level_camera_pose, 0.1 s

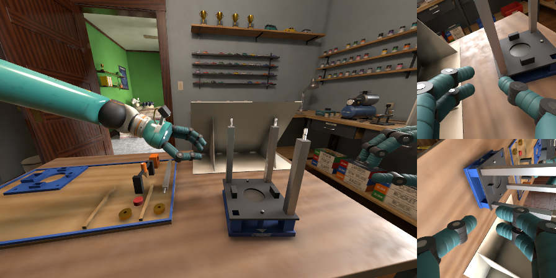R 312 126 229, -75 59 30, -55 -81 22, 22, tips 0 -20 146, 12 19 146, -12 19 146. L -30 145 364, 90 43 4, -13 36 -92, 28, tips 0 23 145, 12 -22 147, -12 -21 147. Base. Head 19 17. Camera 285, 0 30 96, 100 0 0
R578532307425559530445419522022t500500500i500500500m500500500 L493536341590543504487536408028t500500500i500500500m500500500 B500500500 E500500

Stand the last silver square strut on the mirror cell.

Rt500500499 L488538343581559503471544415028
